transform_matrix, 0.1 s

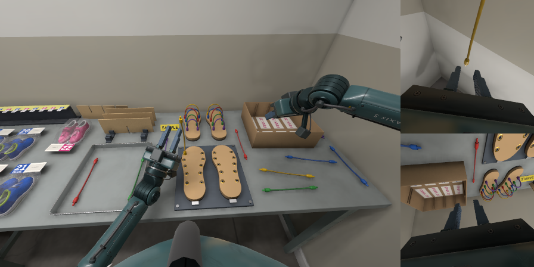R 560 -303 217, 65 9 -76, -14 99 1, 30. L 522 56 198, 76 -39 51, 46 89 0, 30. Base. Camera 113 -6 539, 75 -5 -66, -7 -100 0
right matrix: -0.750 -0.137 0.648 0.560 -0.100 0.991 0.093 -0.303 -0.654 0.005 -0.756 0.217; gripper: 0.030
left matrix: 0.453 0.460 0.764 0.522 -0.239 0.888 -0.393 0.056 -0.859 -0.005 0.512 0.198; gripper: 0.030
base: 0.000 0.000 0.000

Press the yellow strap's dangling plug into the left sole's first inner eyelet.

left matrix: 0.452 0.460 0.764 0.540 -0.247 0.888 -0.388 0.043 -0.857 -0.013 0.515 0.200
